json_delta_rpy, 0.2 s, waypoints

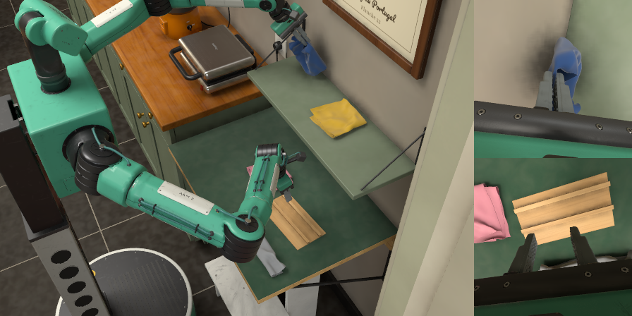R 609 -273 139, 25 0 -97, 0 -100 0, 47. L 863 33 462, 53 -26 -81, -84 0 -54, 4. Base. Camera 25 -1251 1504, 28 63 -72, 89 -45 -5

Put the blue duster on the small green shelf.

{"right": {"position": {"x": -0.2, "y": 0.2, "z": -0.1}}, "left": {"position": {"x": -11.1, "y": 0.4, "z": -13.0}, "rotation": {"roll": 0.0, "pitch": 2.1, "yaw": 0.0}, "grip": 0.01}, "base": {"forward": 0.0, "left": 0.1, "turn_left": 0.0}}
